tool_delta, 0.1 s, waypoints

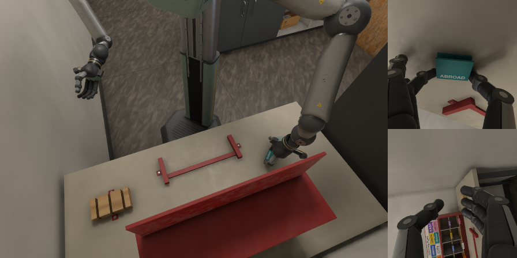R -522 683 630, -20 18 -96, 3 98 17, 30, tips 0 -24 144, 23 23 146, 0 23 147, -23 23 147. L 315 837 385, -19 97 13, -48 2 -87, 51, tips 0 36 145, 23 -82 144, 0 -33 146, -23 -85 143. Base. Camera 858, -2 85 53, 100 2 0

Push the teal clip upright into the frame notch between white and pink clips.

R500500500501500500501t500500500i500500500m500501500r500500500 L500500500500500500502t500501500i500500500m500499500r500498499 B500500500
